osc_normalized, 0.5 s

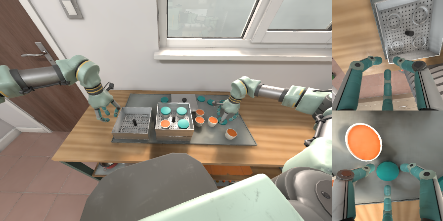R 422 -492 757, 0 0 -100, 56 -83 0, 66, tips 0 -41 146, 36 20 147, -36 20 147. L 525 142 879, 0 0 -100, 1 -100 0, 30, tips 0 23 147, 20 -12 147, -20 -11 146. Base. Camera 102 -24 1296, 66 -19 -73, -28 -96 0

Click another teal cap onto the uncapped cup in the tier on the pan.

[0.002, 0.004, -0.057, 0.000, 0.000, 0.000, 0.43, 0.000, 0.062, -0.004, -0.069, -0.039, -0.011, 0.068, -0.037, -0.011, 0.000, 0.000, 0.000, 0.000, 0.000, 0.000, 0.57, 0.000, 0.000, 0.000, 0.000, 0.000, 0.000, 0.000, 0.000, 0.000, 0.000, 0.000, 0.000]
